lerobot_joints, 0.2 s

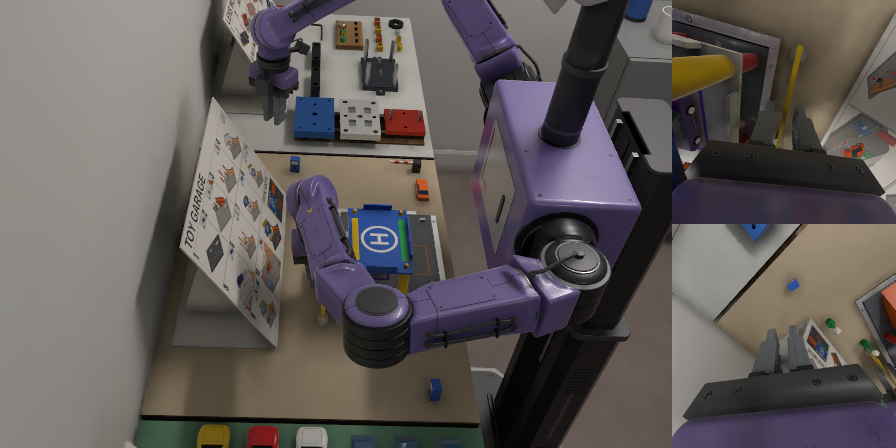R joints 146 27 9 91 -13 -71 -31, 540 -339 173, 0 0 -100, -87 49 0, 16. L joints 88 23 80 101 -57 -97 21, 419 15 45, -12 -1 -99, 99 8 -12, 27. Torso joints 712. Base. Camera 438 909 1058, -3 -72 -69, -100 -1 6
{"right_j1.pos": 146.2, "right_j2.pos": 27.5, "right_j3.pos": 9.4, "right_j4.pos": 90.8, "right_j5.pos": -13.1, "right_j6.pos": -71.0, "right_j7.pos": -31.3, "right_grip.pos": 17, "left_j1.pos": 88.4, "left_j2.pos": 22.9, "left_j3.pos": 79.7, "left_j4.pos": 100.5, "left_j5.pos": -57.1, "left_j6.pos": -96.6, "left_j7.pos": 20.5, "left_grip.pos": 28, "t1.pos": 711.6, "forward.pos": 0.0, "left.pos": 0.0, "turn_left.pos": 0.0}

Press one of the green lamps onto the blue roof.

{"right_j1.pos": 145.9, "right_j2.pos": 27.5, "right_j3.pos": 9.4, "right_j4.pos": 90.7, "right_j5.pos": -13.3, "right_j6.pos": -70.6, "right_j7.pos": -31.4, "right_grip.pos": 17, "left_j1.pos": 87.6, "left_j2.pos": 22.8, "left_j3.pos": 79.9, "left_j4.pos": 100.2, "left_j5.pos": -57.8, "left_j6.pos": -96.6, "left_j7.pos": 20.4, "left_grip.pos": 0, "t1.pos": 714.2, "forward.pos": 0.1, "left.pos": 0.0, "turn_left.pos": 0.0}
